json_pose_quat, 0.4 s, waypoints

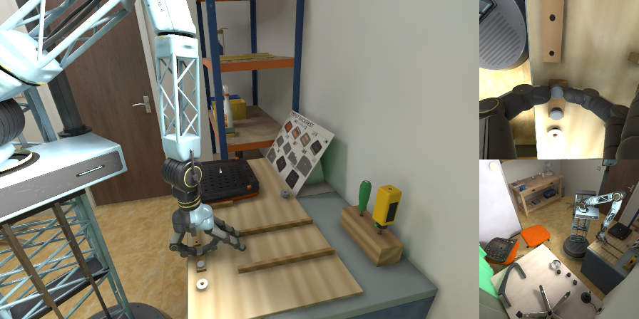R 338 311 29, 3 3 -100, 63 78 4, 16, tips 0 -23 158, 30 121 160, 0 16 160, -30 124 157. Base. Camera 798 -8 588, -60 68 -43, 77 64 -5
{"arm": {"position": [0.338, 0.311, 0.029], "rotation": [0.007, 0.333, 0.943, 0.019], "gripper": 0.016, "thumb": [0.000, -0.023, 0.158], "index": [0.030, 0.121, 0.160], "middle": [0.000, 0.016, 0.160], "ring": [-0.030, 0.124, 0.157]}, "base": [0.000, 0.000, 0.000]}

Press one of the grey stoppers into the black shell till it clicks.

{"arm": {"gripper": 0.012, "thumb": [0.000, -0.021, 0.157], "index": [0.030, 0.118, 0.163], "middle": [0.000, 0.015, 0.158], "ring": [-0.030, 0.114, 0.166]}}
